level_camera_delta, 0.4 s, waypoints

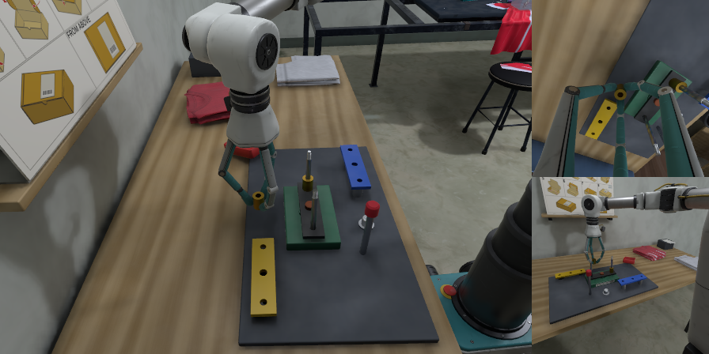R -32 464 487, 1 100 0, 100 -1 -1, 16, tips 0 -14 199, 12 7 199, -13 8 199. Camera 542, -2 64 77, 100 4 0

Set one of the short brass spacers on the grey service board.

R500551500500500501486t500508498i491495497m509494497
